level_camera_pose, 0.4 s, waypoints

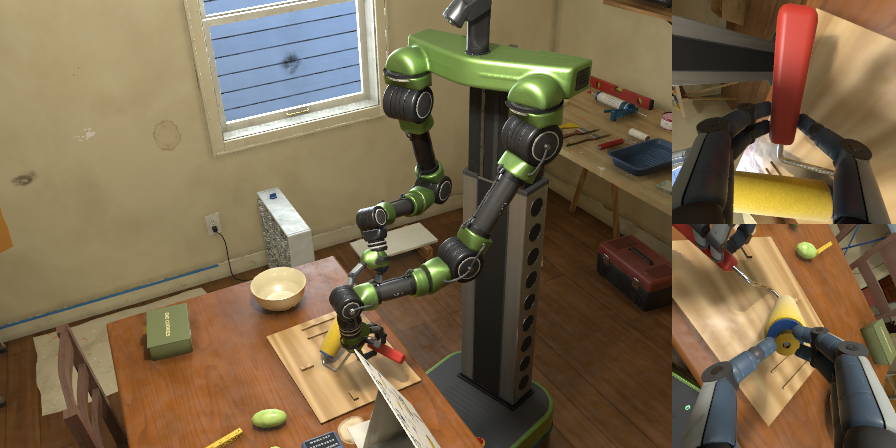R -35 1243 1667, -51 65 -56, -82 -55 11, 17, tips 0 -16 145, 12 17 146, -12 18 147. L 7 1307 1499, 48 74 48, -49 67 -56, 24, tips 0 21 145, 12 -20 146, -12 -20 146. Base. Camera 2166, -4 51 86, 100 8 0
R491811667449565444418445511017t500500500i500500500m500500500 L502827625548574548451567444024t500500500i500500500m500500500 B500500500

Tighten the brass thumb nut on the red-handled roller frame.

R491811667448565444415471545002t500529485i500477490m500473488 L502827625548574548451568445009t500474490i500525488m500527487
